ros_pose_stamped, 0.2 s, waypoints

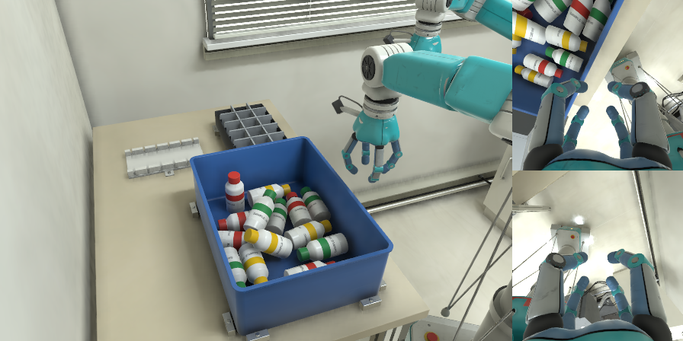R 381 -275 220, -2 -2 -100, -62 -79 2, 42, tips 0 -28 123, 27 0 123, 0 28 123, -28 0 123. L 482 123 200, -1 1 -100, 27 -96 -1, 43, tips 0 28 123, 28 0 123, 0 -28 123, -28 0 123. Base. Camera 525 815 693, 21 -77 -60, -97 -26 -1
right_pose: {position: {x: 0.3812, y: -0.2746, z: 0.2200}, orientation: {x: 0.945, y: -0.327, z: -0.007, w: 0.011}}
right_gripper: {position: 0.0423}
right_thumb: {thumb_x: 0.0000, thumb_y: -0.0279, thumb_z: 0.1231}
right_index: {index_x: 0.0274, index_y: 0.0000, index_z: 0.1229}
right_middle: {middle_x: 0.0000, middle_y: 0.0278, middle_z: 0.1228}
right_ring: {ring_x: -0.0278, ring_y: 0.0000, ring_z: 0.1229}
left_pose: {position: {x: 0.4819, y: 0.1231, z: 0.2004}, orientation: {x: -0.991, y: -0.135, z: 0.005, w: 0.005}}
left_gripper: {position: 0.0428}
left_thumb: {thumb_x: 0.0000, thumb_y: 0.0282, thumb_z: 0.1230}
left_index: {index_x: 0.0278, index_y: 0.0000, index_z: 0.1231}
left_middle: {middle_x: 0.0000, middle_y: -0.0280, middle_z: 0.1233}
left_ring: {ring_x: -0.0282, ring_y: 0.0000, ring_z: 0.1230}
base: {forward: 0.0000, left: 0.0000, turn_left: 0.000}

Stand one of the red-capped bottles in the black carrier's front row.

right_pose: {position: {x: 0.3810, y: -0.2747, z: 0.2199}, orientation: {x: 0.945, y: -0.327, z: -0.007, w: 0.011}}
right_gripper: {position: 0.0422}
right_thumb: {thumb_x: 0.0000, thumb_y: -0.0281, thumb_z: 0.1231}
right_index: {index_x: 0.0275, index_y: 0.0000, index_z: 0.1229}
right_middle: {middle_x: 0.0000, middle_y: 0.0276, middle_z: 0.1227}
right_ring: {ring_x: -0.0282, ring_y: 0.0000, ring_z: 0.1228}
left_pose: {position: {x: 0.4814, y: 0.1227, z: 0.2007}, orientation: {x: -0.991, y: -0.135, z: 0.005, w: 0.005}}
left_gripper: {position: 0.0423}
left_thumb: {thumb_x: 0.0000, thumb_y: 0.0279, thumb_z: 0.1230}
left_index: {index_x: 0.0281, index_y: 0.0000, index_z: 0.1230}
left_middle: {middle_x: 0.0000, middle_y: -0.0281, middle_z: 0.1233}
left_ring: {ring_x: -0.0280, ring_y: 0.0000, ring_z: 0.1231}
base: {forward: 0.0209, left: -0.0042, turn_left: 0.110}
